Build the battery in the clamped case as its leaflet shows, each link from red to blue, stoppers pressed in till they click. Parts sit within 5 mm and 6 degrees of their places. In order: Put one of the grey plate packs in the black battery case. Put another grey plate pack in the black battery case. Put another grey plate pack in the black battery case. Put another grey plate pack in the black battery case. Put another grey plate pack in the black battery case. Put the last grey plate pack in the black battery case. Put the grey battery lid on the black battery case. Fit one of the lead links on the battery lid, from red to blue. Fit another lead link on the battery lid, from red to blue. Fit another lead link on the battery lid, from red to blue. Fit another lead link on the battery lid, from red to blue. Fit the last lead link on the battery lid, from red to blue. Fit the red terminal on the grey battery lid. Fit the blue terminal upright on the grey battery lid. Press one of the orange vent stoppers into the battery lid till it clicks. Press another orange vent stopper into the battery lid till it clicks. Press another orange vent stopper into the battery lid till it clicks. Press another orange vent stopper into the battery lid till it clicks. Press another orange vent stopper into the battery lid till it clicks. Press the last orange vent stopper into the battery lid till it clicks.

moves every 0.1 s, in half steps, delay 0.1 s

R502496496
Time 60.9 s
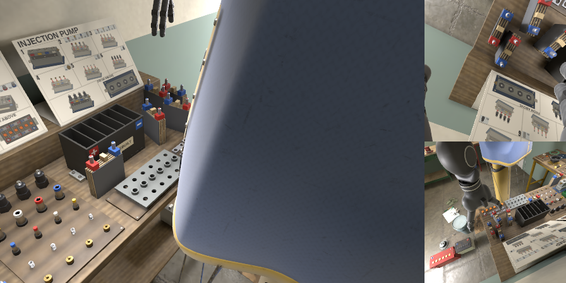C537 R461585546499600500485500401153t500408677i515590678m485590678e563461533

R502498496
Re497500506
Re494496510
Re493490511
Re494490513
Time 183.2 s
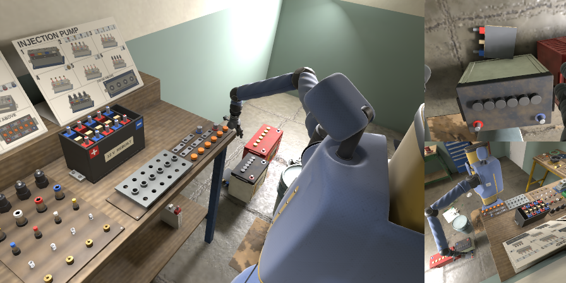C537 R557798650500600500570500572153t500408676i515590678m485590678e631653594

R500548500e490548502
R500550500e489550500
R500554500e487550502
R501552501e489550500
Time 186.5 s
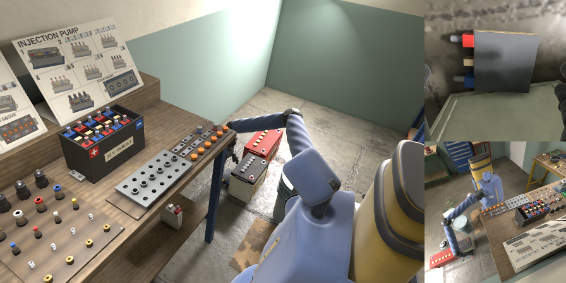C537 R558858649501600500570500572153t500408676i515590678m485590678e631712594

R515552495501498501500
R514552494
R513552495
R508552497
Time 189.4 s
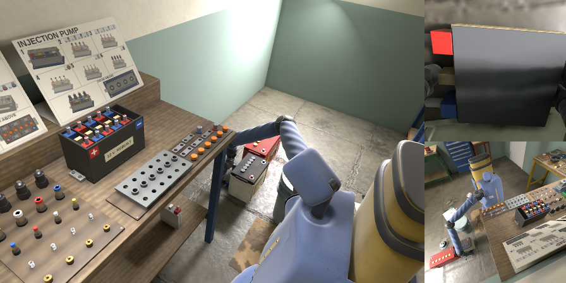C537 R561882648500600500569500572133t500423678i515579679m485578679e624724593

hold
Rt500535501i500469502m500469502
hold
R500504497500500500500
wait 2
R499502499
R499500499
R494494500
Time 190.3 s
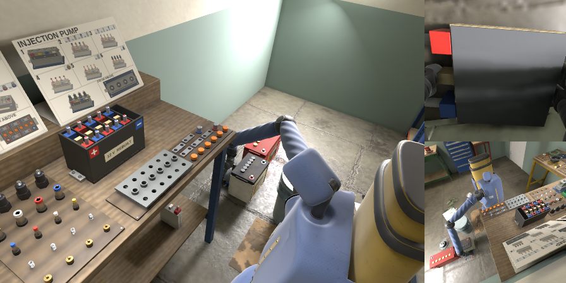C537 R561882649500600500569500572130t500424678i515576679m485576679e624724593

R493486502
R489476506
R486464509
R483454512
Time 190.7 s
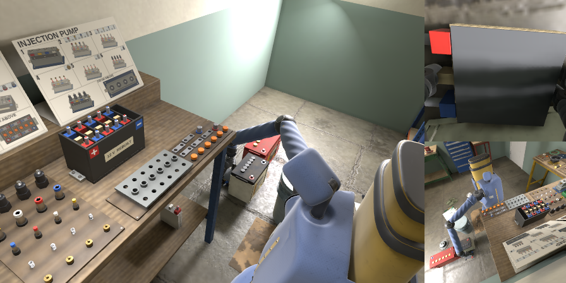C537 R560879649500600500569500572130t500424678i515576679m485576679e624723593

R483442512
R485438510
R487438507
R492440506
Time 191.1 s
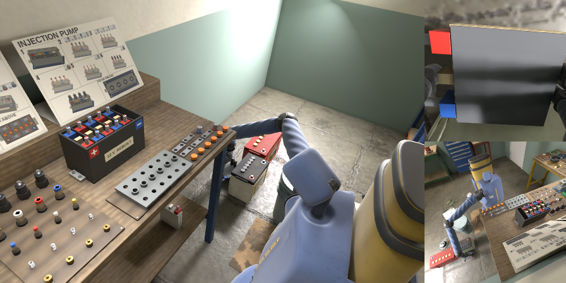C537 R557869651500600500569500572130t500424678i515576679m485576679e626719594

R493438504
R493436504
R496438502
R496444502
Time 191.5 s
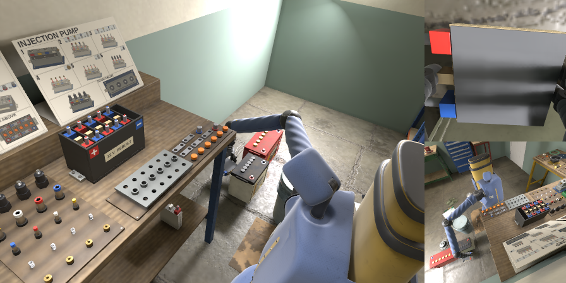C537 R556857652500600500569500572130t500424678i515576679m485576679e630715594

R497452503
R499464501e497484500
R500474500
hold
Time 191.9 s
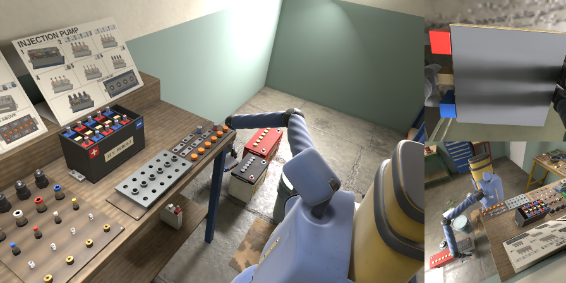C537 R555849652500600500569500572130t500424678i515576679m485576679e633712593

hold
hold
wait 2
R500490500
R500484500e492490500
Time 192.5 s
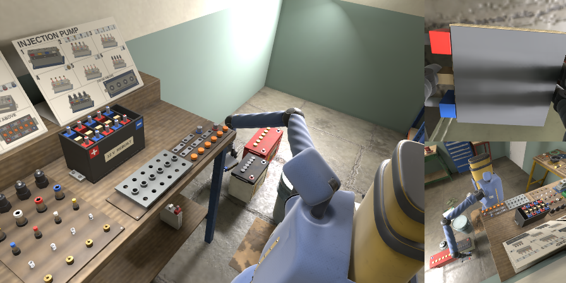C537 R555848652500600500569500572130t500424678i515576679m485576679e633711593

R500476500e492480500
R500472500e489472500
R500466500e492472500
R500456500e492464500
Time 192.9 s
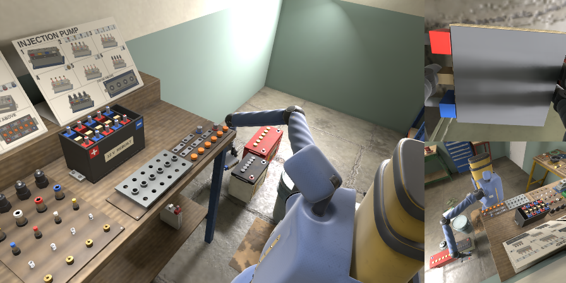C537 R555845652500600500569500572130t500424678i515576679m485576679e632708593

R501452501e492458500
R501448501e492454500
R500442500e493452502
R500440500e494452500
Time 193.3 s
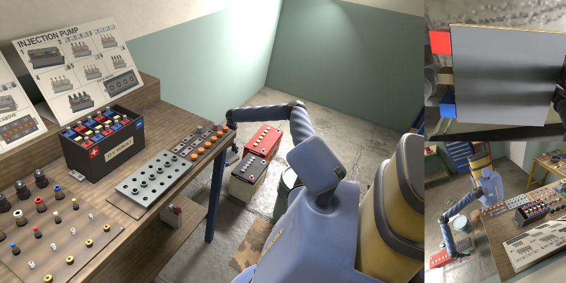C537 R555835652500600500569500572130t500424678i515576679m485576679e633700593

R500444500e493454499
R500446500e492454500
R500452500e490458499
R500458500e489464500
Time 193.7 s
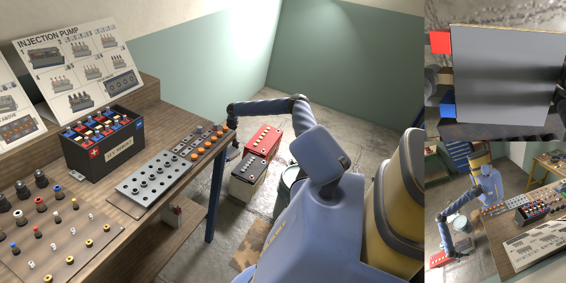C537 R555824652500600500569500572130t500424678i515576679m485576679e633690593

R501452501e489456500
R500448500e489452500
R501446499e492452500
R501448499e492454500
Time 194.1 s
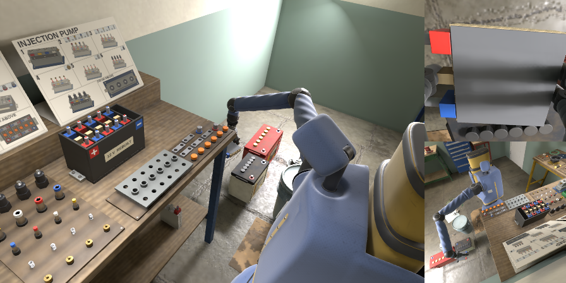C537 R555815652500600500569500572130t500424678i515576679m485576679e633681593

R503450500e490456502
R501450501e489454500
R501450501e489454500
R500450500e489458503
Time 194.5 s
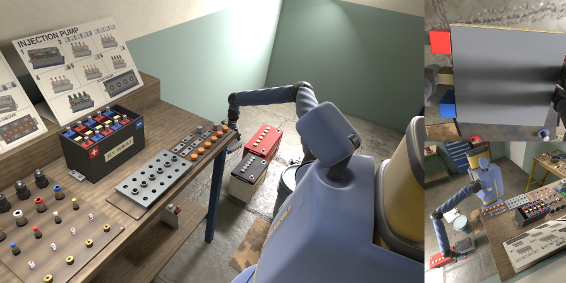C537 R555806652500600500569500572130t500424678i515576679m485576679e634671593

R500452500e490460499
R500452500e487456502
R500454500e484454502
R500450500e487456502
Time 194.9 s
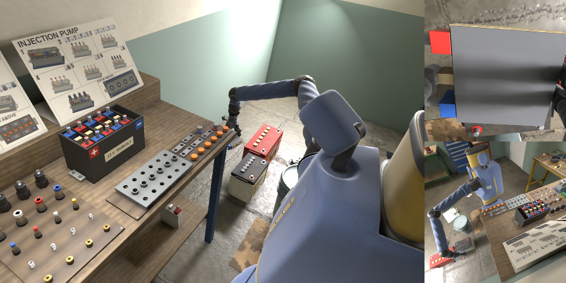C537 R555797652500600500569500572130t500424678i515576679m485576679e634663593

R501448501e490458502
R503448500e490454502
R503448500e489452500
R500446500e487452502
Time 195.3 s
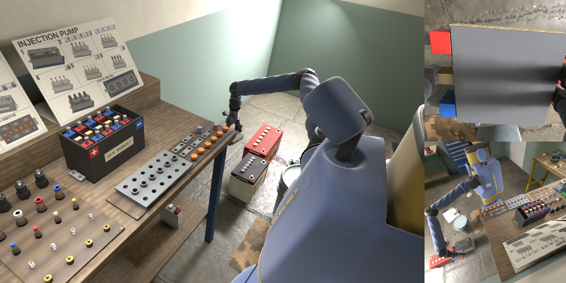C537 R555789652500600500569500572130t500424678i515576679m485576679e634653593

R500450500e487456502
R500458500e486462500
R500458500e487462499
R501454501e487462502
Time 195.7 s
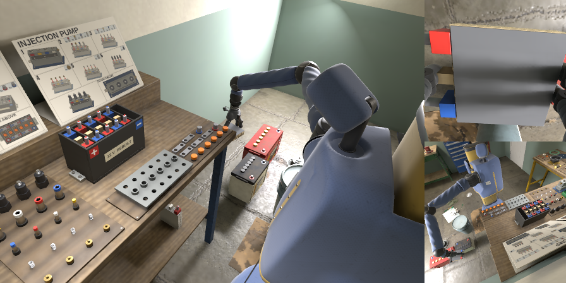C537 R555779652500600500569500572130t500424678i515576679m485576679e634644593

R501452501e489460500
R501452501e487460502
R501452499e487458502
R501450499e487454502
